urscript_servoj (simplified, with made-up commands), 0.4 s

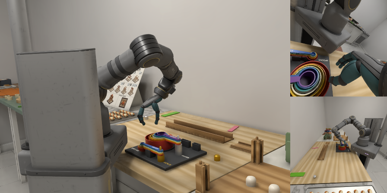R joints 111 58 76 115 -32 85 -108, 235 -184 109, -17 -3 -98, -13 99 -1, 38, tips 13 14 105, 17 64 106, 3 65 105. Torso joints 595. Base. Camera -932 -373 444, 97 17 -19, 16 -99 -6
servoj([1.9427, 1.0182, 1.3244, 2.0102, -0.5504, 1.4910, -1.8886])
rq_move(136)
set_thumb([0.013, 0.014, 0.105])
set_index([0.017, 0.064, 0.106])
set_middle([0.003, 0.065, 0.105])
set_torso([0.595])
set_base([0.000, 0.000, 0.0000])

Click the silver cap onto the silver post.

servoj([1.8008, 0.9819, 1.2808, 1.9648, -0.3516, 0.9665, -1.3338])
rq_move(148)
set_thumb([0.013, 0.015, 0.104])
set_index([0.018, 0.063, 0.105])
set_middle([0.003, 0.062, 0.105])
